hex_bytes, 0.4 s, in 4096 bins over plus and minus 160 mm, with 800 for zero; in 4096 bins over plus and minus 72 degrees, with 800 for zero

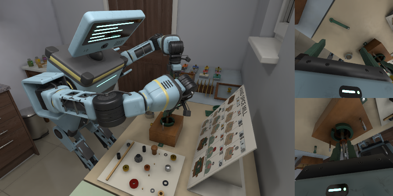R 87 452 672, -28 88 38, -81 0 -59, 21. L 151 395 923, 0 100 -1, 10 -1 -99, 110. Base. Camera 577, -1 48 88, 100 3 0

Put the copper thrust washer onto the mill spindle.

89A7FF929800800800E1E800800800800800800000800800800
